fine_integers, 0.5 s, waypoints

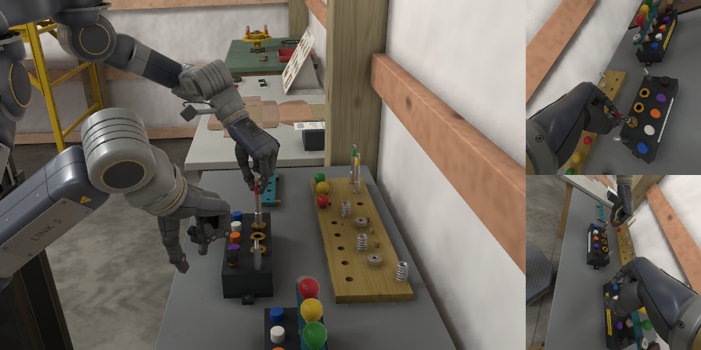R 363 -294 212, 0 0 -100, 47 88 0, 17, tips 15 24 124, 15 69 125, 7 43 74, -10 40 66, -21 39 59. L 445 22 159, 1 -1 -100, -79 61 -1, 0, tips 15 -38 124, 16 -59 125, 6 -44 63, -10 -42 56, -22 -41 51. Base. Camera 482 -848 598, -2 90 -43, 100 1 -4
36284,-29377,21245,7607,30457,48,1669,1543,2449,12397,1469,6891,12521,660,4345,7360,-974,4016,6616,-2096,3946,5926,44487,2153,15919,-13869,28151,-142,0,1514,-3776,12390,1580,-5854,12478,634,-4398,6308,-960,-4209,5622,-2159,-4096,5147,0,0,0

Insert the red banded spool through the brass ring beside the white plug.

36281,-29427,21231,7607,30459,53,1700,1583,2434,12399,1500,6900,12518,653,4329,7379,-977,4015,6614,-2070,3948,5940,44415,2132,13384,-13880,28183,12,16,1612,-5253,11842,1773,-4506,11993,626,-4398,6295,-968,-4227,5587,-2127,-4097,5153,3,10,0
